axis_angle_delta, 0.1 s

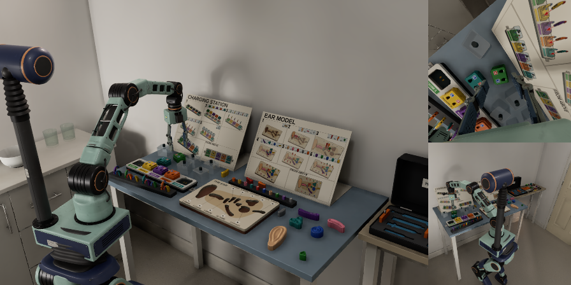R 657 12 83, 0 0 -100, 82 -57 0, 62. Base. Camera -1003 -1048 935, 81 42 -40, 44 -90 -5

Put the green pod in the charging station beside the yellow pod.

position: 0.0 0.0 -0.4
